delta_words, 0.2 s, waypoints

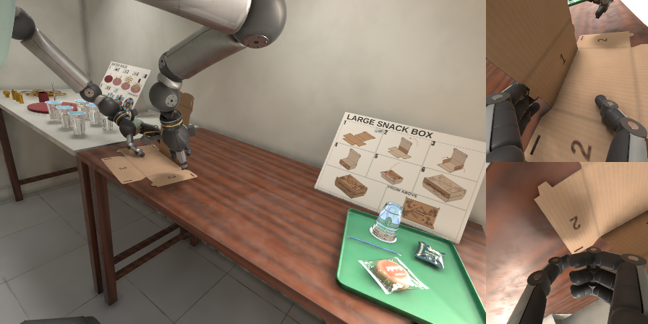R -146 336 731, 18 94 31, -34 -23 91, 0, tips 0 0 145, 23 11 108, 0 11 108, -23 11 108. L -316 367 937, 81 50 -29, -48 30 -82, 90, tips 0 55 145, 23 -53 147, 0 -52 147, -23 -52 147. Base. Camera 400, 5 38 92, 99 -13 0

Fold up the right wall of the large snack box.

R right 2 down 5 near 15 tipaway 1 cw 7 tipleft 4t500500500i500500500m500500500r500500500 L left 3 down 10 near 1 tipaway 2 open 6t500506499i500501500m500500500r500500500 B500500500
